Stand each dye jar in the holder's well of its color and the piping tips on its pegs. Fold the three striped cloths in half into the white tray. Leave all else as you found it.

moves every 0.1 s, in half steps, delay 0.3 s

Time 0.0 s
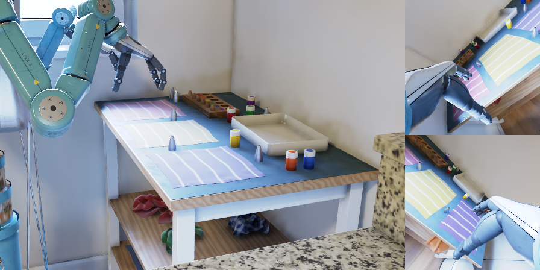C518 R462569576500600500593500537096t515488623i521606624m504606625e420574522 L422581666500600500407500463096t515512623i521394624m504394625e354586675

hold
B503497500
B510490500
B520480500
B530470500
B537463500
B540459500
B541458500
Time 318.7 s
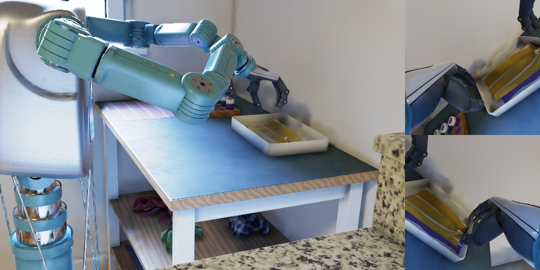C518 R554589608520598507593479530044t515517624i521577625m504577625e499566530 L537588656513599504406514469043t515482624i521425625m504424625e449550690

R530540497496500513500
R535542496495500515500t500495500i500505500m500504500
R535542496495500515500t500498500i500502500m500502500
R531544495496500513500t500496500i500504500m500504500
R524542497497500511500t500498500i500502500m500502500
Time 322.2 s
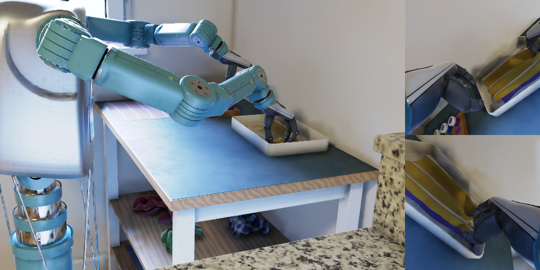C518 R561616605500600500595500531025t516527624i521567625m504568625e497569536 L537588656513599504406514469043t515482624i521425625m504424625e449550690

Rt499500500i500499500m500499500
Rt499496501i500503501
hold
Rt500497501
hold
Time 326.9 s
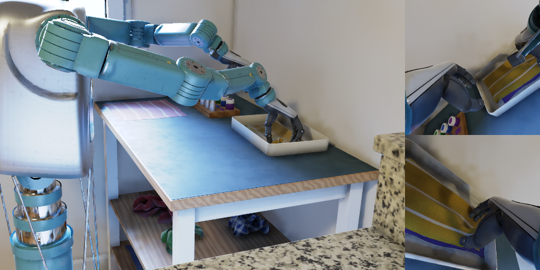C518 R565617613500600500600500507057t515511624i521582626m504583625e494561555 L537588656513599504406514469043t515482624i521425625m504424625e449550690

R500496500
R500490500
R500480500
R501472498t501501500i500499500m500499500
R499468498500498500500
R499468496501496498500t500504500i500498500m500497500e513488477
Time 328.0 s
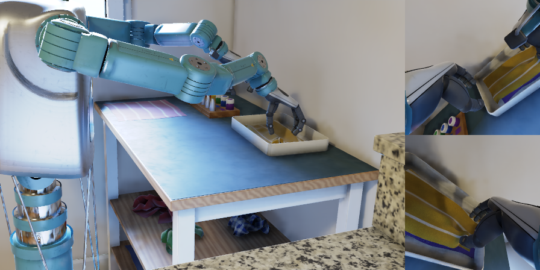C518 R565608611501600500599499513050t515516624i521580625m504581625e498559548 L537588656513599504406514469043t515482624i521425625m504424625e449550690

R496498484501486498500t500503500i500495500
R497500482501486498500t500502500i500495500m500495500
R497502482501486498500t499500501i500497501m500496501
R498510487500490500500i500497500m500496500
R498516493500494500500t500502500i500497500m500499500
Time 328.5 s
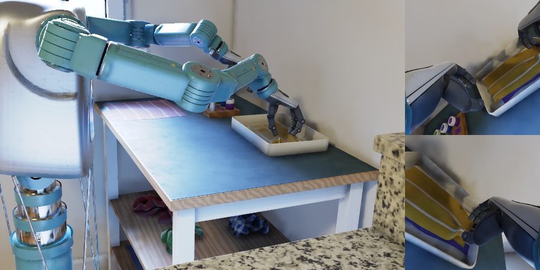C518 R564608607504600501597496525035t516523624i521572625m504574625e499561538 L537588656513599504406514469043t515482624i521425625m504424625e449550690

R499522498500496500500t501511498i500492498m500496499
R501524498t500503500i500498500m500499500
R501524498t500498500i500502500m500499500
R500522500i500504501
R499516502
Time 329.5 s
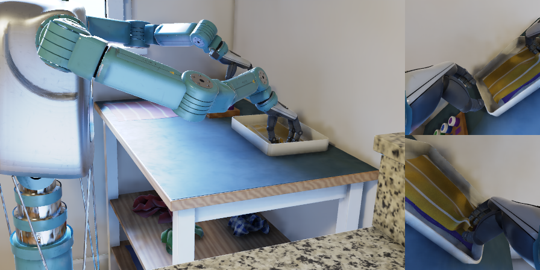C518 R564616605504600501595496531030t515524624i521569625m504570625e498566535 L537588656513599504406514469043t515482624i521425625m504424625e449550690

R502502501
R504500501t500496501i500503500m500503500
R504500501t500495501i500503500m500503501
R504500501t500495501i500503500m500504501
R506500502t500495500i500503500m500503500
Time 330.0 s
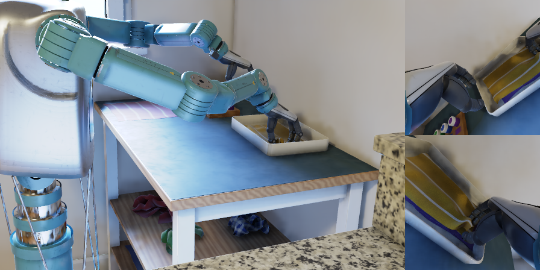C518 R564617605504600501595496531034t515523624i521571625m504571625e498566536 L537588656513599504406514469043t515482624i521425625m504424625e449550690

hold
R504500501t500494500i500503500m500504500
R504500501t500496500m500503500
R506500502t500494500i500503500m500504500
R506500502499500502500i500503500
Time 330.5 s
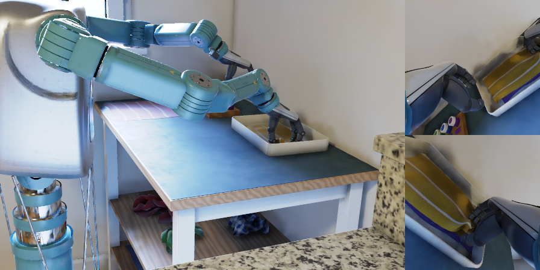C518 R565617605504600501595496531044t515516625i521576626m504576625e498565537 L537588656513599504406514469043t515482624i521425625m504424625e449550690

R504500501t500495499i500504500m500503500
R504500501t500496499m500503500
R504500501t501495500i500503500m500503500
R506500502t500499500i500503500m500503500
R506500502i500504500m500504500
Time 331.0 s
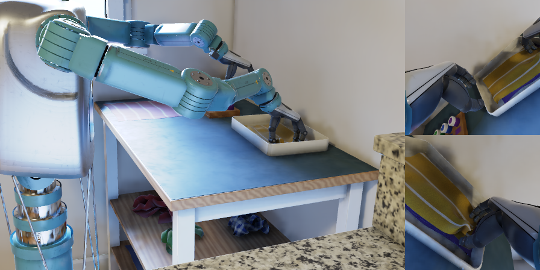C518 R566617606503600501595497531056t515510624i521580626m504580625e498565539 L537588656513599504406514469043t515482624i521425625m504424625e449550690

R504500501t500501500
hold
hold
hold
R500496500t500501500i500499500m500499500
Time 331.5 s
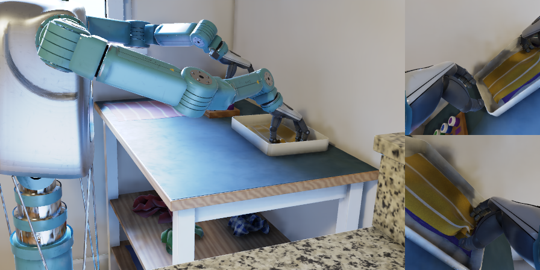C518 R567617606503600501595497531062t515508624i521585626m504585625e498564540 L537588656513599504406514469043t515482624i521425625m504424625e449550690

R500492500t500504500i500498500m500497500
R500492500501500498500t500507500i500497500m500498500
R499494502t501515499i499491499m500496499
R499498504t500502500i500498500m500498500
R501498504t500502500i500495500m500495500
R501500504
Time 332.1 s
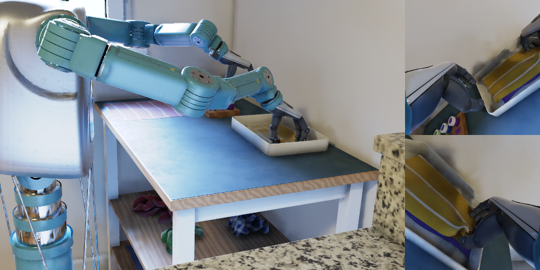C518 R567616606504600501595496531051t515516624i521581625m504582625e498564539 L537588656513599504406514469043t515482624i521425625m504424625e449550690

R503500505t500503500i500495500m500495500
Ri500495500m500495500
R503500503t500503500i500495500m500496500
R504502501t500503500i500495500m500496500
R503502503t500503500i500495500m500496500
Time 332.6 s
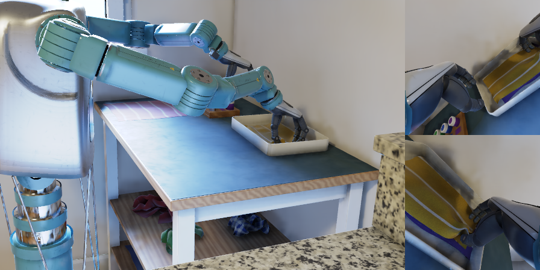C518 R568615607504600501595496531041t515519624i521574625m504575625e498563541 L537588656513599504406514469043t515482624i521425625m504424625e449550690

R503502503t500503500i500496500m500496500
R504502501t500503500m500496500
R502504501t500503500m500497500
R500506500t500503500
R500508500t500501500i500498500m501500500
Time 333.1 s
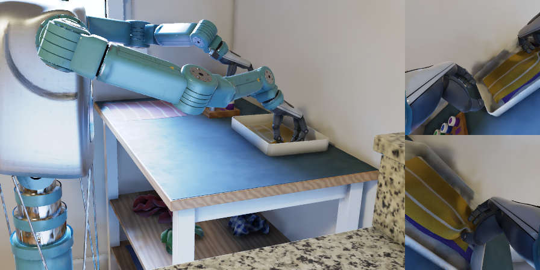C518 R569616608504600501595496531030t515523624i521567625m504569625e498563543 L537588656513599504406514469043t515482624i521425625m504424625e449550690

R500506500t500508498i500493498m500497499
Rt500501500i500499500m500500501
Rt500507499i500496499m500498500
Rt500498501i500504501m500501501
Rt500501500i500499500m500499500
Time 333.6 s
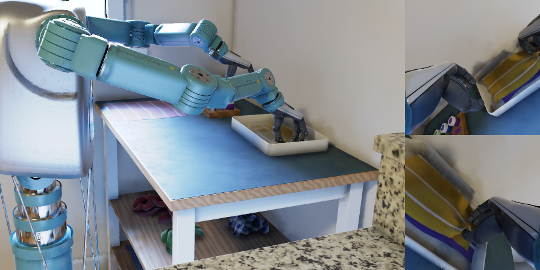C518 R569617608504600501595496531021t516529623i521563624m504566625e497564543 L537588656513599504406514469043t515482624i521425625m504424625e449550690

Rt500504499i500497499m500497499
Ri500496499
Rt500502500i500498500m500498500
Rt500499501i500501501
Rt500497501
hold
Rt500499500i500499500m500499500
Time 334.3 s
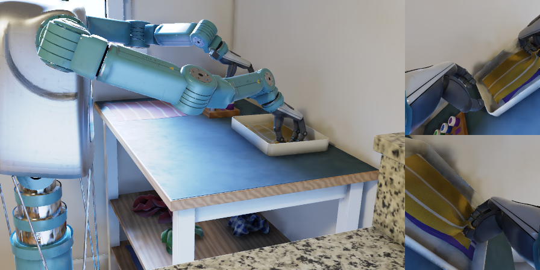C518 R569617608504600501595496531015t516532623i521561624m504564625e497564543 L537588656513599504406514469043t515482624i521425625m504424625e449550690

R500502500
R500502500501500498500
R498504499501500496500t500499500i500501500m500501500
R496502499i500502500
R496502499t500496501i500505501m500504501
R497502497t500495501i500506500m500505500
R497502497t500494501i500506500m500505500
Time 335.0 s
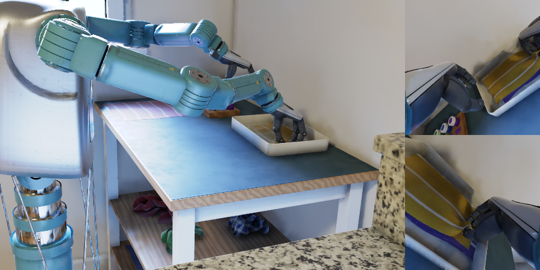C518 R568617608506600502595494531017t515530623i521562625m504563625e497564542 L537588655513599504406514469043t515482624i521425625m504424625e449550690

R497502497t500492501i500505500m500506500
R497502497
R495502496t499491500i500504500m500504500
R495502496t499492500
R495502496499500502500t499491500i500504500m500503500
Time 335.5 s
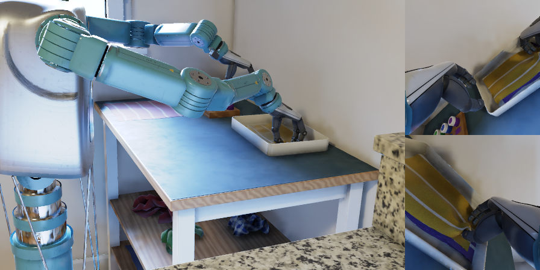C518 R568617607506600502595494531030t516525624i521570625m504571625e498565540 L537588656513599504406514469043t515482624i521425625m504424625e449550690

R497502497t500492500i500503500m500503500
R497502497t500492500i500503500m500503500
R497502497t500492500i500504500m500504500
R495502496
R495502496t500494500i500504500m500504500
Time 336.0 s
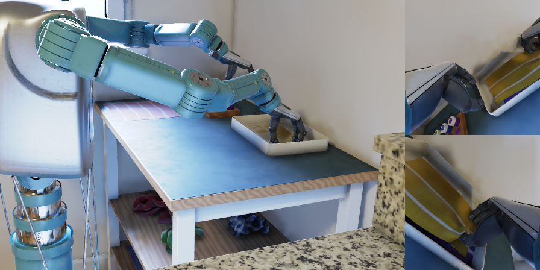C518 R566617606505600501595495531045t515515624i521575625m504575625e498565539 L537588656513599504406514469043t515482624i521425625m504424625e449550690

R497502497i500503500
R497502497499500502500e504494495
Rt500497500
Rt500498500i500501500
Rt500499500
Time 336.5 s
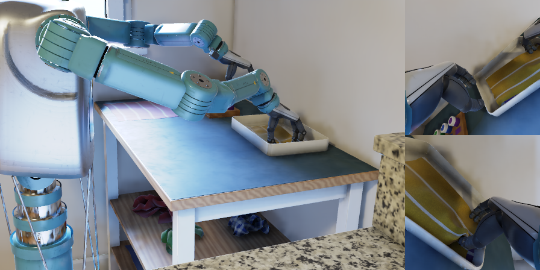C518 R565617606504600501595496531054t515510624i521579625m504580625e498565537 L537588656513599504406514469043t515482624i521425625m504424625e449550690

hold
Rt500500501
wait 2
R500502500501500498500t500504500i500498500m500499500
R498502499502500494500t500511499i500493500m500497500
R498502499502500492500t501520497i499488499m500494499
R500502500502500492500t502527494i499483497m500490498
R502500501504500493500t500497500i500503500m500499500
R501498502505500491500i501507501m500501501
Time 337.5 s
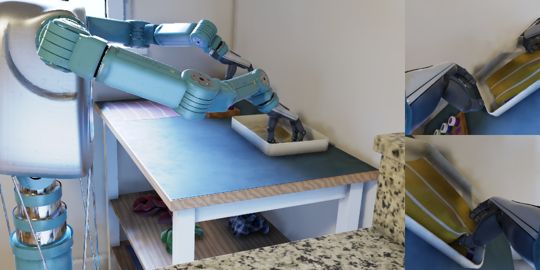C518 R565617605505600502595495531049t515514625i521578625m504579625e498565536 L537588656513599504406514469043t515482624i521425625m504424625e449550690

R501498502502500492500t499486503
R502500501502500494500t499496502i500501501
R502502501t500501500i500499500
R502504501501500498500t500501500i500499500
R504506501t500502500i500499500
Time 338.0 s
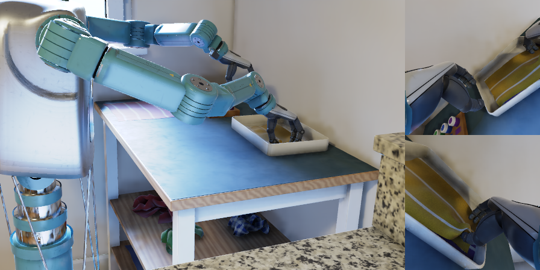C518 R565617606512599504594487531039t515521624i521574625m504575625e498567534 L537588655513599504406514469043t515482624i521425625m504424625e449550690

Rt500508499i500495499m500498500
R504504501t500502500i500497500m500497500
R504506501t500501500i500496500m500495500
R504504501t500499501m500495501
R504504501t500501500i500499500m500499500
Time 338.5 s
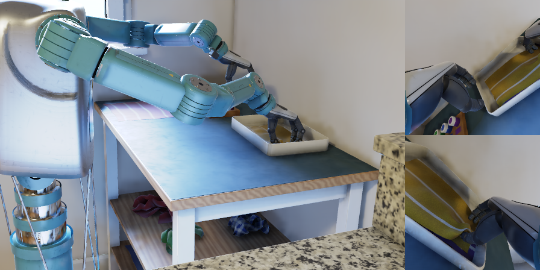C518 R566617606514599505594486531032t515526624i521571625m504574625e498567534 L537588656513599504406514469043t515482624i521425625m504424625e449550690

R503506503t501510498i500494499m500498499
R503506503t500501500i500498500m500497499
Rt500504499i500497499
R502502501t499495502i500502501m500501501
Rt500498501i500499500m500501500
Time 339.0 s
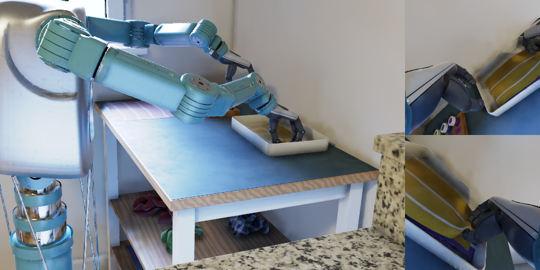C518 R567617607514599505594486531022t516530623i521566625m504569625e498567535 L537588655513599504406514469043t515482624i521425625m504424625e449550690

Rt500507499i500494499m500497499
Rt500497501i500501500m500498500
Ri500502501
Rt499492502i500504501
Rt499492501
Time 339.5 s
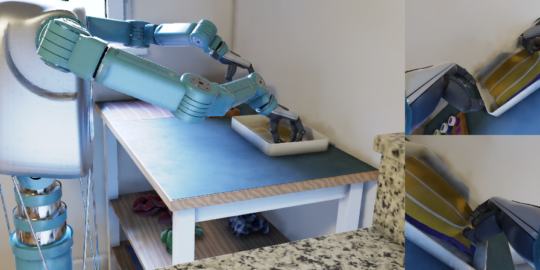C518 R567617607514599505594486531016t516533623i521562624m504566624e498567535 L537588656513599504406514469043t515482624i521425625m504424625e449550690

hold
Rt500493501
Rt500494501
R500506500499500502500
R504508501498500508500
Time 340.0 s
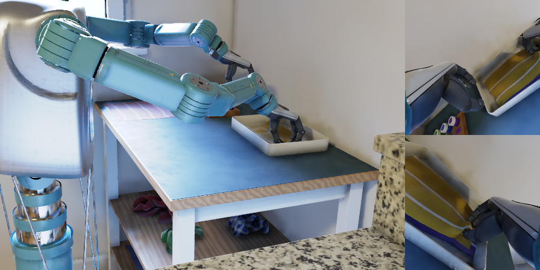C518 R567617607514599505594485531023t515528624i521566625m504566625e498567535 L537588656513599504406514469043t515482624i521425625m504424625e449550690

R506508502494500513500
R504508501494500513500t500495501
R502508501497500510500t500494501i500502500m500502500
R502506501
R504506501499500502500t500492501i500503500m500504500
R504506501t500492501m500504500
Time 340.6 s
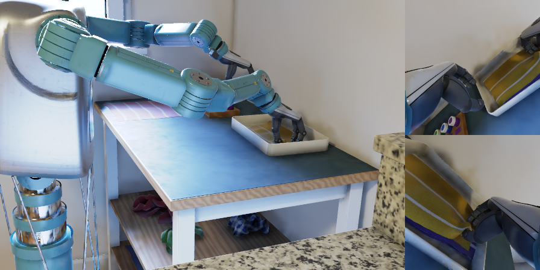C518 R568617607506600502595494531025t515526624i521566625m504566625e498564540 L537588656513599504406514469043t515482624i521425625m504424625e449550690

R504506501t500491500i500503500m500506500
Rt501492500m500504500
R502506499t501492500i500504500m500503500
R504506501
Ri500502500
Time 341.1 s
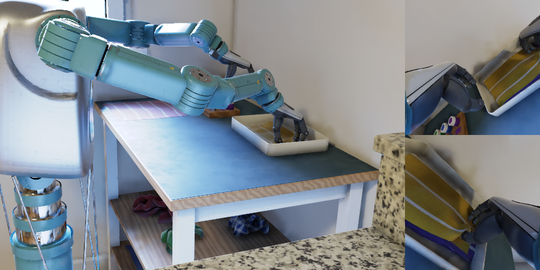C518 R569617607504600502595495531036t515520625i521571625m504572625e498563542 L537588656513599504406514469043t515482624i521425625m504424625e449550690

hold
R500506500t500502500i500498500
Rt500508499i500495499m500498500
Rt501514498i500492498m500497499
Rt501514498i500493499m500496500
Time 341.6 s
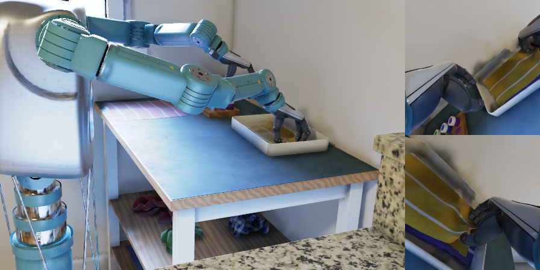C518 R569617607504600502595495531042t515517624i521573625m504574625e498563543 L537588655513599504406514469043t515482624i521425625m504424625e449550690

Rt500507499i500497500m500497500
Rt500501500
Rm500498500
Rt500498501
Ri500501500m500499500
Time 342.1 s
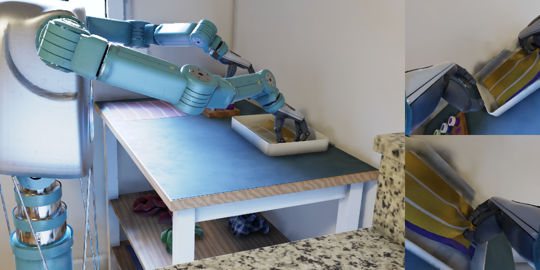C518 R570618607505600502595495531024t516529623i521566624m504569625e498563543 L537588656513599504406514469043t515482624i521425625m504424625e449550690

Rt499495501i500504501m500502501
Rt499491501i500508501m500505501
Rt499489501i500510501m500507501
R500504500t500491501i500505500m500505500
Rt500489501i500505500m500507500
hold
R500504500499500502500t500489500i500504500m500507500
Rt500490500i500503500m500504500
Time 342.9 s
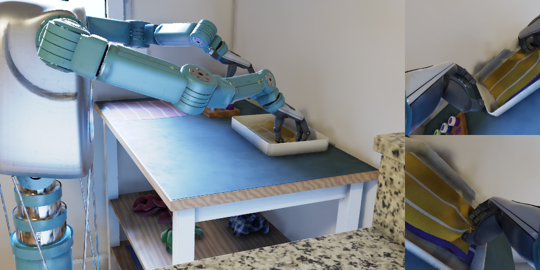C518 R570617607505600502595495531040t515521624i521575625m504575625e498563543 L537588656513599504406514469043t515482624i521425625m504424625e449550690

Rt501490500i500504500
Rt501491500i500504500m500503500
hold
hold
Rt500498500m500500501
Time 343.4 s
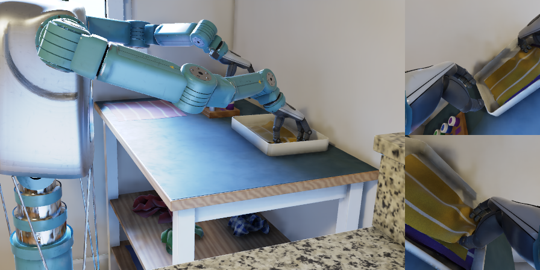C518 R570617607504600501595496531057t515509624i521581625m504582625e498563543 L537588656513599504406514469043t515482624i521425625m504424625e449550690

Rt500504500i500497500m500498500
Rt500513500i499493500m500496500
Rt501519499i499489499m500494499
Ri500491499m500494499
Rt500510499i500494499m500494499
Rt500503500i500496500m500495500
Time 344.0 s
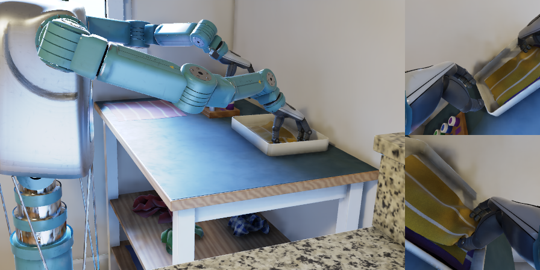C518 R569617608504600501595496531053t515512624i521578625m504582625e498563544 L537588655513599504406514469043t515482624i521425625m504424625e449550690

Rt499500500i500498500m500496500
Rm500497500
Rm500497500
hold
Rt500498501i500501501m500499501
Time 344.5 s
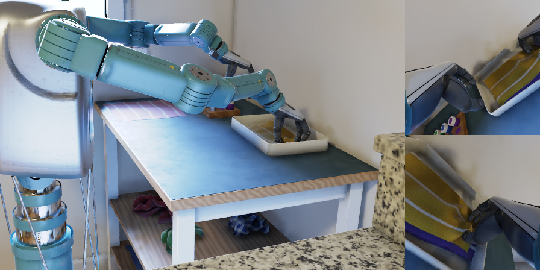C518 R570617608504600501595496531033t516523624i521569624m504573625e498563543 L537588656513599504406514469043t515482624i521425625m504424625e449550690

R500498500t500495501i500504501m500503501
R500492500t499494501i500506501m500504501
R498486499t499493500i500508500m500507500
R498478499t500495500
R498468499i500504500
R496462499
R493458496501500498500
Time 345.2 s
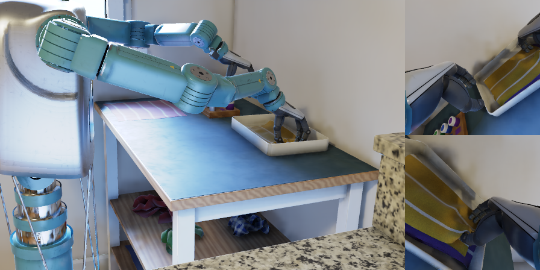C518 R569616607504600501595496531046t515516624i521577625m504578626e498562542 L537588656513599504406514469043t515482624i521425625m504424625e449550690

R487458494501500496500
R481458492502500494500e509490463
R478458491502500492500
R478462491503500490500
R481470492502500492500
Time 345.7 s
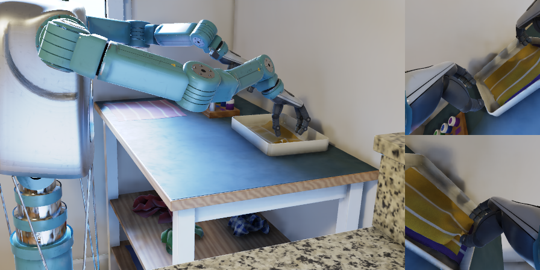C518 R567605607506600502595494531050t515515624i521579626m504580625e500560536 L537588656513599504406514469043t515482624i521425625m504424625e449550690

R487480494502500494500
R492488498
R496496499
hold
hold
